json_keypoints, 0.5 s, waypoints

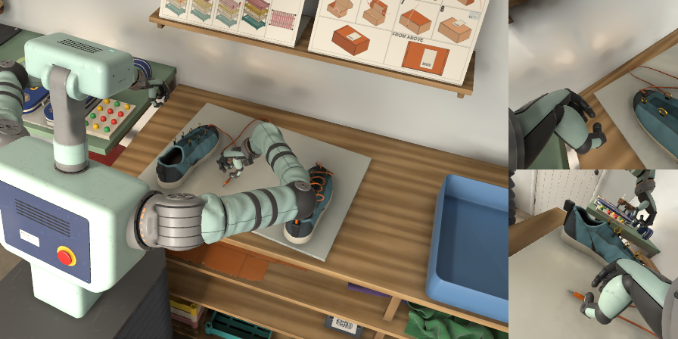R 531 -125 33, -24 5 -97, 21 98 0, 6, tips 15 26 90, 15 52 91, 5 36 62. L 632 162 126, -1 -37 -93, -100 2 0, 5, tips 15 -27 91, 15 -52 91, 5 -37 62. Base. Camera -445 -618 1123, 66 28 -70, 43 -90 5
{"right": {"points": [559.2, -130.7, 149.0, 528.0, -137.1, 32.6, 533.4, -112.2, 32.5], "thumb": [14.6, 26.3, 90.2], "index": [14.8, 52.5, 91.3], "middle": [5.0, 36.4, 62.4]}, "left": {"points": [632.7, 206.4, 237.6, 619.4, 161.8, 126.3, 644.5, 161.3, 126.3], "thumb": [14.8, -26.5, 90.6], "index": [15.2, -51.8, 91.2], "middle": [5.1, -36.7, 62.2]}, "base": [0.0, 0.0, 0.000]}

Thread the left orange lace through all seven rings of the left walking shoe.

{"right": {"points": [553.3, -127.1, 128.0, 523.6, -139.5, 11.7, 525.0, -113.4, 11.5], "thumb": [15.0, 25.9, 90.8], "index": [14.7, 52.0, 91.5], "middle": [4.9, 36.4, 62.2]}, "left": {"points": [632.4, 205.4, 237.2, 619.8, 160.8, 125.8, 644.4, 160.4, 125.9], "thumb": [14.6, -26.3, 89.6], "index": [15.1, -52.0, 91.2], "middle": [5.0, -36.3, 61.9]}, "base": [0.0, 0.8, 0.000]}
